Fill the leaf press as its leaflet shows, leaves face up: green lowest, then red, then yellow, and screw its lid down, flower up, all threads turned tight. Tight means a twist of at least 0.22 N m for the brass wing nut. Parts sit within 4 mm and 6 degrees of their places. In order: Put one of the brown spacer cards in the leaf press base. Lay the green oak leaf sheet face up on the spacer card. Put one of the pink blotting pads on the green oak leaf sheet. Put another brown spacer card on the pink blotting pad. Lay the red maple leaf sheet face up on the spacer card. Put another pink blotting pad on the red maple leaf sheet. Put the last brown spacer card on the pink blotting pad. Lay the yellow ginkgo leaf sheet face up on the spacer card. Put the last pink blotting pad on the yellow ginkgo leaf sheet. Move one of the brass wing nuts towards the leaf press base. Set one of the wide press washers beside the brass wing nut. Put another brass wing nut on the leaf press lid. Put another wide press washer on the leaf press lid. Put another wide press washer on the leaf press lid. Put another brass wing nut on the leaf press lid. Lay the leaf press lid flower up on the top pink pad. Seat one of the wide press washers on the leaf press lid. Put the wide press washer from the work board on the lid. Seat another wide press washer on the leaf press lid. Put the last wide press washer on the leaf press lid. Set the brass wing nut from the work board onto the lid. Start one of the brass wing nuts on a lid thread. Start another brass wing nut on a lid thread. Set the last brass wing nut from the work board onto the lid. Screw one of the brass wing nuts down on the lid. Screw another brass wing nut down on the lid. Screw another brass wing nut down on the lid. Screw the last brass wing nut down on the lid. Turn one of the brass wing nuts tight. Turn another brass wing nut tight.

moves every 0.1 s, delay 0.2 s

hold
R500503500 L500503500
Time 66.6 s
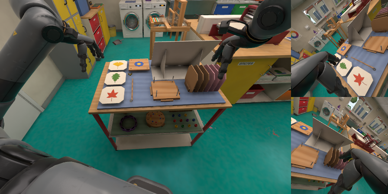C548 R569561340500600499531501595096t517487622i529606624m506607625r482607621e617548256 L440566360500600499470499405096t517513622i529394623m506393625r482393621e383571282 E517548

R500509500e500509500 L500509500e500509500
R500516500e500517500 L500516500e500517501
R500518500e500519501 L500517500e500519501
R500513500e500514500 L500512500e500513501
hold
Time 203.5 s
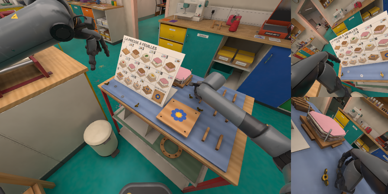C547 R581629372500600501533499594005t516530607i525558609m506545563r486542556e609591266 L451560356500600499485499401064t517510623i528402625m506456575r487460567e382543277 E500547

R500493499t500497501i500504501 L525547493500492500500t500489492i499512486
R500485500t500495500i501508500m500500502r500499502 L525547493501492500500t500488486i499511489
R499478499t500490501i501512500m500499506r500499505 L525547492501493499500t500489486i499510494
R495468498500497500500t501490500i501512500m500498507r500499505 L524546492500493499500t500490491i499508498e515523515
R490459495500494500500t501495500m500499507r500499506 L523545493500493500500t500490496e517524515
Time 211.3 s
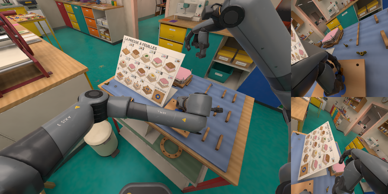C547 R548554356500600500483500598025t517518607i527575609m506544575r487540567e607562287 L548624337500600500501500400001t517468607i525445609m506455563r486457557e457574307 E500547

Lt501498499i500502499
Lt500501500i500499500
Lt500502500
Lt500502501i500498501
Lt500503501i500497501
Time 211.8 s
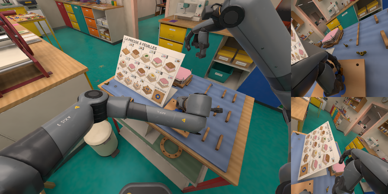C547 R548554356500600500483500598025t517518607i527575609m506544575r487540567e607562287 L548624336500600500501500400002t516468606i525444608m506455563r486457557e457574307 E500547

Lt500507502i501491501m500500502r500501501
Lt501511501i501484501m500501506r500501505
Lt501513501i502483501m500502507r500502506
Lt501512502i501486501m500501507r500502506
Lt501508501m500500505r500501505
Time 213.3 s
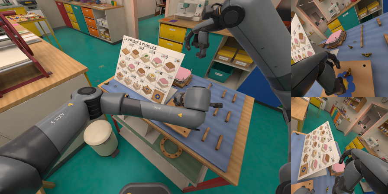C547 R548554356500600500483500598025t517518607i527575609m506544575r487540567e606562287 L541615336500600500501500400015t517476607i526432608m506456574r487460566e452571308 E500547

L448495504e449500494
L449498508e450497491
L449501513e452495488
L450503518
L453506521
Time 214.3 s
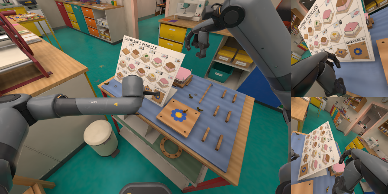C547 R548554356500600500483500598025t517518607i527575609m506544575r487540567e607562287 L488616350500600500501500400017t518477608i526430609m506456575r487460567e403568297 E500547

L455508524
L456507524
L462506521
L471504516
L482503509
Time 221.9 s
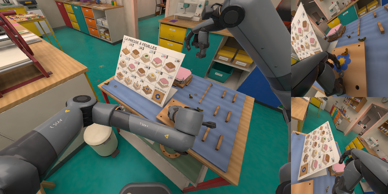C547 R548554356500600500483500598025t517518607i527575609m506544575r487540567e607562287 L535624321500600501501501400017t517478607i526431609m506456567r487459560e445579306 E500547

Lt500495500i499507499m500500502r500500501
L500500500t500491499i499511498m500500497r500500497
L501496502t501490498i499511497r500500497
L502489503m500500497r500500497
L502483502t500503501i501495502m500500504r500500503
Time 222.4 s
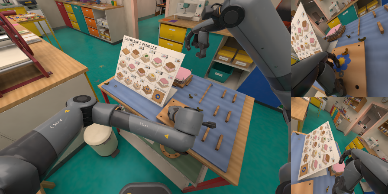C547 R548554356500600500483500598025t517518607i527575609m506544575r487540567e607562287 L535624321500600500501500400017t517477607i526432608m506456573r487460565e445579306 E500547

L493482506
L480486515e479491503
L467492525i500498501e466492501
L459498531e457492498
L455501533
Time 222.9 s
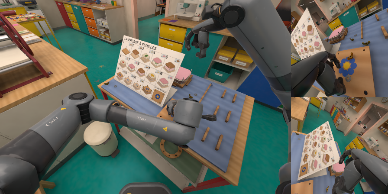C547 R548554356500600500483500598025t517518607i527575609m506544575r487540567e606562287 L532616325500600500501500400016t517476607i526431608m506456575r487460566e441576307 E500547

L454502534
L455502534
L455503534e462492487
L455503533e465490486
L455502534e469490486
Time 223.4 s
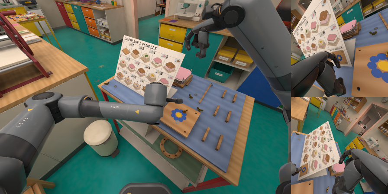C547 R548554356500600500483500598025t517518607i527575609m506544575r487540567e607562287 L508616343500600500501500400016t517477607i526430609m506456575r487460566e418573303 E500547

L454503534e473491486
L455503534
L455502534
L455502534
L454503534
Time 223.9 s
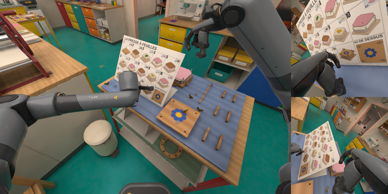C547 R548554356500600500483500598025t517518607i527575609m506544575r487540567e607562287 L483618361500600500501500400016t517477607i526430609m506456575r487460566e401568296 E500547

L454503534e489492492
L455503534e492491495
L455503535500500501500
L459502531
L465501526
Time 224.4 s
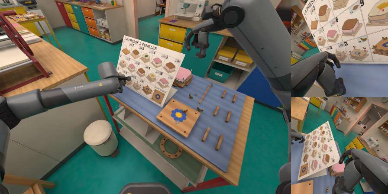C547 R548554356500600500483500598025t517518607i527575609m506544575r487540567e607562287 L458620380501600500501500400016t517477607i526430609m506456575r487460566e394564291 E500547

L475501518
L488501509
L496500503
hold
L500500500
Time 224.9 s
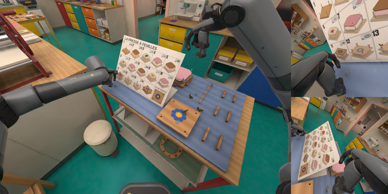C547 R548553356500600500483500598025t517518607i527575609m506544575r487540567e607562287 L442620392500600499501499400016t517477607i526430609m506456575r487460566e394563291 E500547

hold
hold
L502509503
L504518507
L503520506
L501516504
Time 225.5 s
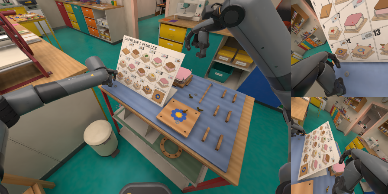C547 R548553356500600500483500598025t517518607i527575609m506544575r487540567e607562287 L442621393500600500501500400016t517477607i526430609m506456575r487460566e395564291 E500547

L500513501
L501512499
L500507499
hold
L500505500500500500500t500501501
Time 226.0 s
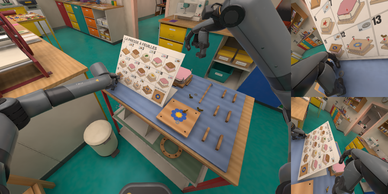C547 R548553356500600500483500598025t517518607i527575609m506544575r487540567e607562287 L443630394500600500501500400016t517477607i526431608m506456575r487460566e397568293 E500547

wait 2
L500504499t500498501i500502501
L500503499t500496501i500504501
L500502499i500505500
Lt500496500i499505500
Li499505500
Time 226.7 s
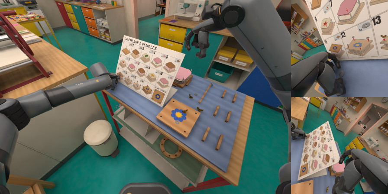C547 R548553356500600500483500598025t517518607i527575609m506544575r487540567e607562287 L443629394500600501501501400014t517475608i526432609m506456575r487460566e397568292 E500547

Lt500497500i499505500
Lt500497500i499505500
Lt500497500i499505500
Lt500497500i499505500
Lt500496500i499505500
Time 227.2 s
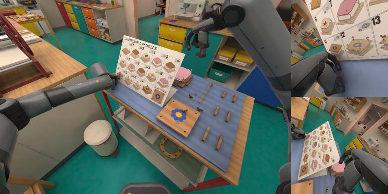C547 R548553356500600500483500598025t517518607i527575609m506544575r487540567e607562287 L443630394500600501501501400007t517472607i525440609m506456575r487460566e397568292 E500547

Lt500501500i500501499
Lt501497499i500504498m500500499r500500499
Lt501494497i499507495m500500497r500500497
L500499500t501491497i499509495
L500494500m500500497r500500497e499493501
L500489500t501490496i499510495m500500497r500500497
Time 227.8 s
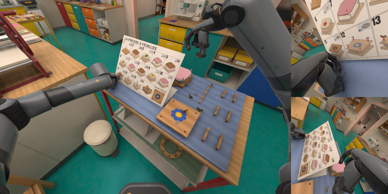C547 R548553356500600500483500598025t517518607i527575609m506544575r487540567e607562287 L443630394500600501501501400005t517471607i525442609m506456574r487460565e397568292 E500547

L502485498t502490496m500500497r500500497
L508482490500501500500m500500497r500500497
L515481481500503500500
L524486470500505500500m500500497r500499497
L531490462500506500500
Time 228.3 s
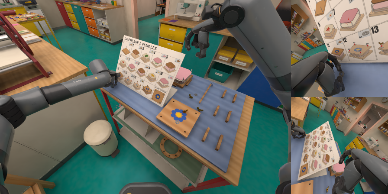C547 R548554356500600500483500598025t517518607i527575609m506544575r487540567e607562287 L444624393500600500501500400005t517471608i525443609m506456569r487460560e396565292 E500547

L534492459500507500500m500500497
L534493459499507500500r500499499e494495495
L535494458499507500500
L534493458499507500500m500499498r500499499
L534493458499507500500
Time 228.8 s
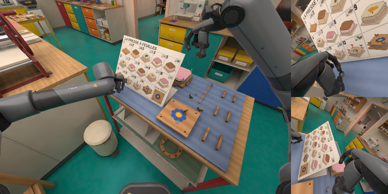C547 R548554356500600500483500598025t517518607i527575609m506544575r487540567e607562287 L461618373500600501490501401005t517471608i525443609m506456565r487459557e391563287 E500547

L534492458500507500500
L535493458500507500500
L536493460499507500500e509502509
L538495464499507500500e515503514
L543497468499508500500e521507518
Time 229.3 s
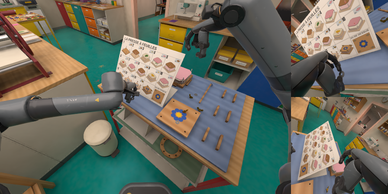C547 R548553356500600500483500598025t517518607i527575609m506544575r487540567e607562287 L480614351500600501477501403005t517471608i525443609m506455563r486458556e391564288 E500547

L547498476500508500500e529510522
L550500483500507500500e537509525
L552503490499507500500e540509524
L554505495499507500500e543508522
L552505499500507499500e544505518
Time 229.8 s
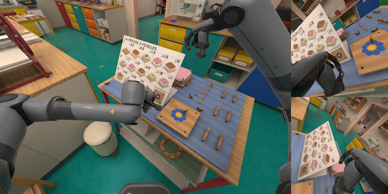C547 R548554356500600500483500598025t517518607i527575609m506544575r487540567e607562287 L504613336500600501464501407005t517471608i525443609m506455563r486458556e405568298 E500547

L549506500500507499500e542504514
L538511501501505499500e533506508
L524515501501503499500
L511515501
L503513501
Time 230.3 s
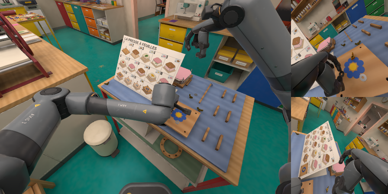C547 R548554356500600500483500599025t517518607i527575609m506544575r487540567e607562287 L530617334500600500453500412005t517471608i525443609m506455563r486458556e427571307 E500547

L499512501500500500500
L499511500
L500507500
hold
hold
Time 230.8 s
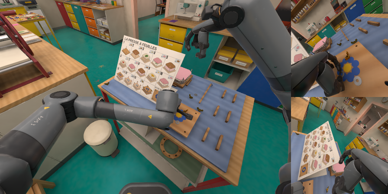C547 R548554356500600500483500598025t517518607i527575609m506544575r487540567e607562287 L533624335500600500451500413005t517471608i525442609m506455563r486458556e430575306 E500547

hold
Lt501495498i500505498
Lt500499500i500501500
Lt500501500i500499500
Lt500502500i500498500
Lt500503500i500497500
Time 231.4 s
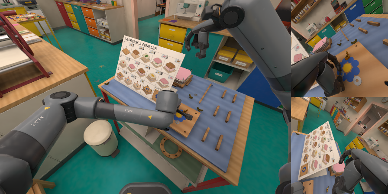C547 R548554356500600500483500598025t517518607i527575609m506544575r487540567e607562287 L533624335500600501451501413005t517471608i525442610m506455563r486458556e430575306 E500547

Lt500504501i500496501
Lt500510502i501487501m500501504r500501504
Lt500510502i501486500m500500506r500502506
Lt501509501i501487500m500499507r500502507
Lm500500506r500501506
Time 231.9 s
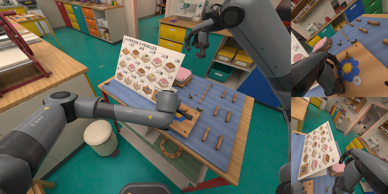C547 R548554356500600500483500598025t517518607i527575609m506544575r487540567e607562287 L533624335500600501451501413014t517476607i526435609m506456565r487458559e430575306 E500547

Lt501501501i500499500m500501506r500500505
Lt500497500i499505499m500501503r500500502
L501501499t500493499i499509498m500500498r500500497
L504498500t501491498i499510497m500500497r500500497
L506493501t501492499m500500497r500500497
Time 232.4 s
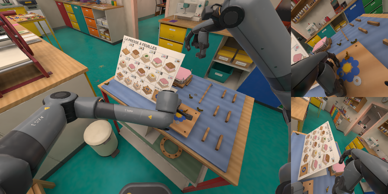C547 R548554356500600500483500598025t517518607i527575609m506544575r487540567e607562287 L533624335500600500451500413019t517479607i526430608m506456574r487460566e430575306 E500547

L506489500501500500500t501494499i500505499m500500497r500500497
L500484501t499504502i500494503m500500504r500500504
L490479503t499506502
L476480506r500500504e477487499
L460487510e461489493
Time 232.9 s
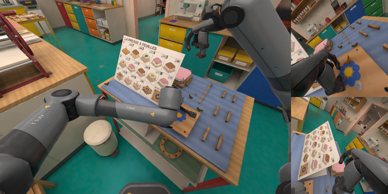C547 R548554356500600500483500598025t517518607i527575609m506544575r487540567e607562287 L534618335500600501451501413010t518472607i526435608m506456572r487460564e432573307 E500547

L450493513e454491487
L447494515e451491482
L447495516e454490479
L449497518e460489478
L450499521e464488477
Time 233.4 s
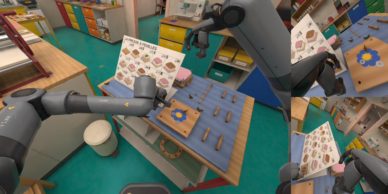C547 R548554356500600500483500598025t517518607i527575609m506544575r487540567e607562287 L511612341501600501451501413015t517476608i526431609m506456575r487460567e412567302 E500547

L451500525e470488478
L452502528e474489479
L455504530e482490484
L455506533
L456506534
